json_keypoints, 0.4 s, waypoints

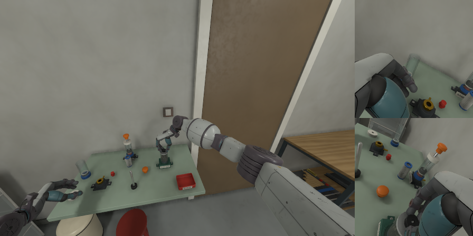R 824 129 147, 0 1 -100, 19 98 0, 18, tips 23 37 153, 34 77 155, 8 73 154. L 517 528 138, 63 -45 -64, -58 -81 -1, 53, tips 22 -22 153, 30 -95 154, 6 -95 154. Camera 153 5 707, 91 4 -42, 4 -100 0
{"right": {"points": [824.6, 128.6, 267.5, 820.7, 110.8, 147.4, 828.0, 147.7, 147.5], "thumb": [22.5, 37.0, 152.7], "index": [33.9, 77.2, 154.8], "middle": [8.1, 72.7, 153.9]}, "left": {"points": [441.3, 581.1, 214.6, 495.7, 497.9, 138.1, 538.2, 557.1, 138.7], "thumb": [21.7, -21.7, 153.2], "index": [29.7, -94.6, 154.5], "middle": [5.7, -95.2, 154.4]}}

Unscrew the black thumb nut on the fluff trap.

{"right": {"points": [823.9, 128.1, 268.4, 820.7, 115.8, 148.4, 825.5, 140.1, 148.3], "thumb": [22.7, 39.7, 152.3], "index": [33.8, 75.9, 154.4], "middle": [8.4, 71.2, 153.6]}, "left": {"points": [440.3, 580.8, 215.0, 494.8, 497.8, 138.5, 537.2, 556.8, 139.1], "thumb": [21.8, -21.8, 153.2], "index": [29.7, -94.9, 154.5], "middle": [5.7, -95.1, 154.5]}}
